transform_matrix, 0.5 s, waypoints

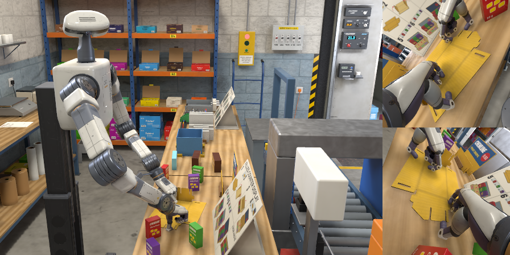R 426 -163 2, 6 8 -99, 56 82 10, 33, tips 15 14 109, 15 80 110, 6 44 74, -10 40 66, -21 39 60. L 373 17 -1, 1 -1 -100, -82 57 -1, 26, tips 16 -18 107, 16 -75 107, 6 -44 75, -10 -40 66, -22 -39 59. Base. Camera 500 -1611 890, -1 96 -29, 100 1 1
right matrix: -0.825 0.561 0.061 0.426 0.565 0.821 0.083 -0.163 -0.004 0.103 -0.995 0.002; gripper: 0.033; thumb: 0.015 0.014 0.109; index: 0.015 0.080 0.110; middle: 0.006 0.044 0.074; ring: -0.010 0.040 0.066; little: -0.021 0.039 0.060
left matrix: -0.569 -0.822 0.006 0.373 -0.823 0.569 -0.005 0.017 0.001 -0.008 -1.000 -0.001; gripper: 0.026; thumb: 0.016 -0.018 0.107; index: 0.016 -0.075 0.107; middle: 0.006 -0.044 0.075; ring: -0.010 -0.040 0.066; little: -0.022 -0.039 0.059
base: 0.000 0.000 0.000

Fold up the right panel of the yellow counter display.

right matrix: -0.820 0.570 0.057 0.429 0.573 0.816 0.084 -0.155 0.001 0.102 -0.995 0.005; gripper: 0.034; thumb: 0.016 0.014 0.109; index: 0.015 0.081 0.110; ring: -0.010 0.040 0.067
left matrix: -0.569 -0.822 -0.002 0.373 -0.822 0.569 0.003 0.019 -0.001 0.003 -1.000 -0.012; gripper: 0.030; thumb: 0.017 -0.017 0.107; index: 0.015 -0.081 0.110; middle: 0.006 -0.044 0.074; little: -0.021 -0.039 0.060
